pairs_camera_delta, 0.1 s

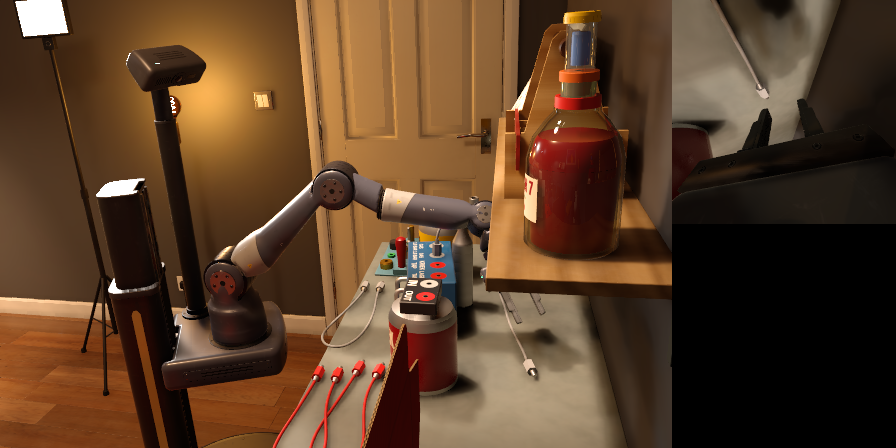R 403 187 1254, 34 89 -31, 92 -39 -9, 40. Base. Camera 733, -8 -94 -34

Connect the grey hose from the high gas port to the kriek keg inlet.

position x=-12 y=+19 z=+8 rotation rx=-4.7 ry=-8.7 rz=+10.6
